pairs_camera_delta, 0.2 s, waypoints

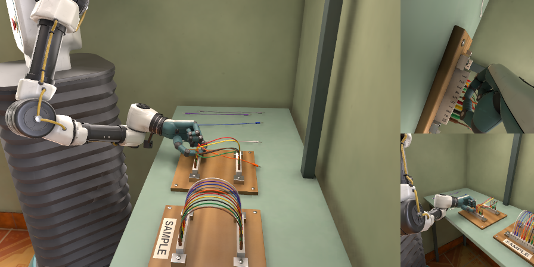R -3 61 955, 47 64 -61, 87 -22 44, 0, tips 17 38 106, 19 52 109, 7 45 63, -10 44 56, -23 42 51. Base. Camera 513, -1 -90 -44

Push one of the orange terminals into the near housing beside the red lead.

position x=+0 y=+5 z=+3 rotation rx=+1.6 ry=-0.2 rz=+0.4 thumb thumb_x=+4 thumb_y=+23 thumb_z=-16 index index_x=+6 index_y=-23 index_z=-22 middle middle_x=+0 middle_y=+0 middle_z=+0 ring ring_x=+0 ring_y=+0 ring_z=-1 little little_x=+0 little_y=+0 little_z=+0 | base forward=+0 left=+0 turn_left=+0.0
